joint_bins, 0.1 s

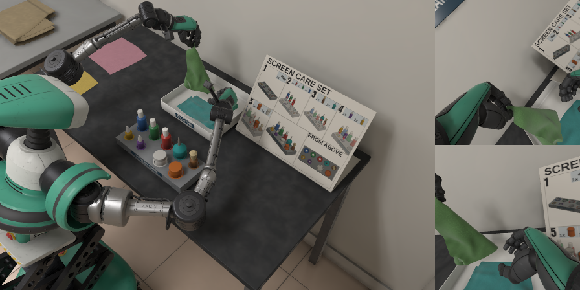R joints 107 62 -70 90 95 -40 52, 725 -205 106, 19 76 -62, 98 -19 8, 29, tips 15 24 124, 21 69 125, 4 69 125, -13 69 122, -28 72 109. L joints 141 -8 -82 28 81 -67 16, 757 -77 262, 27 -2 -96, -89 38 -26, 0, tips 15 -44 123, 21 -56 125, 4 -52 124, -13 -50 122, -28 -52 109. Torso joints 60. Base. Camera -159 -912 1124, 52 41 -75, 62 -78 1

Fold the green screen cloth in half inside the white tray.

128 128 128 128 128 128 128 78 128 128 128 128 128 128 128 128 128 128 128 128 128 128 128 128 128 128 128 128 128 128 0 128 128 128 128 128 128 128 128 128 128 128 128 128 128 128 128 128 128 128
